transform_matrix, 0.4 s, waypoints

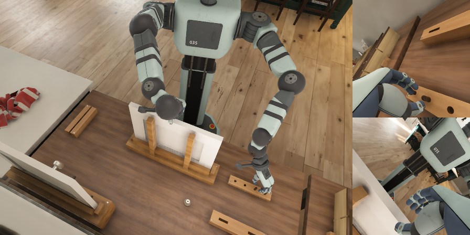R 504 -61 338, 0 -1 -100, -98 18 0, 37, tips 12 15 104, 18 64 106, 4 64 105, -10 64 102. L 601 334 58, 0 0 -100, -71 -70 0, 21, tips 12 -22 104, 20 -56 105, 5 -56 105, -8 -34 55. Base. Camera 982 3 1007, -58 -6 -81, -16 99 4
right matrix: -0.181 -0.983 -0.002 0.504 -0.983 0.181 -0.012 -0.061 0.012 0.000 -1.000 0.338; gripper: 0.037; thumb: 0.012 0.015 0.104; index: 0.018 0.064 0.106; middle: 0.004 0.064 0.105; ring: -0.010 0.064 0.102
left matrix: 0.703 -0.712 0.004 0.601 -0.712 -0.703 0.001 0.334 0.003 -0.003 -1.000 0.058; gripper: 0.021; thumb: 0.012 -0.022 0.104; index: 0.020 -0.056 0.105; middle: 0.005 -0.056 0.105; ring: -0.008 -0.034 0.055
base: 0.000 0.000 0.000

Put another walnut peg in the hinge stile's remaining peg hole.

right matrix: -0.181 -0.983 -0.002 0.504 -0.983 0.181 -0.011 -0.061 0.012 0.000 -1.000 0.338; thumb: 0.012 0.014 0.104; index: 0.018 0.064 0.105
left matrix: 0.709 -0.705 0.003 0.601 -0.705 -0.709 -0.001 0.331 0.002 -0.002 -1.000 0.048; gripper: 0.014; thumb: 0.012 -0.025 0.104; index: 0.020 -0.052 0.105; middle: 0.005 -0.052 0.105
